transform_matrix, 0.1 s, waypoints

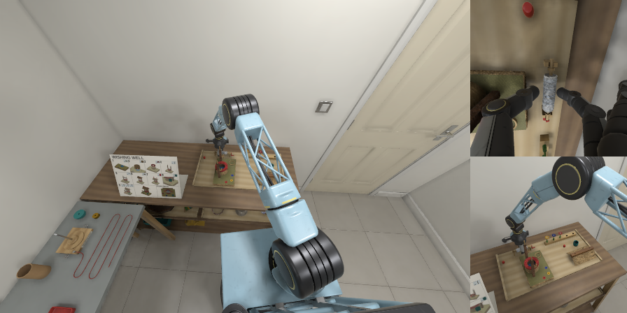R 863 217 58, 11 -2 -99, 98 -16 11, 33, tips 0 -30 176, 30 125 157, 0 26 178, -30 125 157. Camera 17 196 996, 64 -7 -76, -10 -99 0
matrix: 0.163 0.981 0.106 0.863 0.987 -0.162 -0.022 0.217 -0.005 0.109 -0.994 0.058; gripper: 0.033; thumb: 0.000 -0.030 0.176; index: 0.030 0.125 0.157; middle: 0.000 0.026 0.178; ring: -0.030 0.125 0.157

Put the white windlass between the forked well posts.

matrix: 0.164 0.980 0.110 0.863 0.986 -0.164 -0.011 0.217 0.007 0.111 -0.994 0.051; gripper: 0.023; thumb: 0.000 -0.025 0.176; middle: 0.000 0.019 0.178; ring: -0.030 0.124 0.157
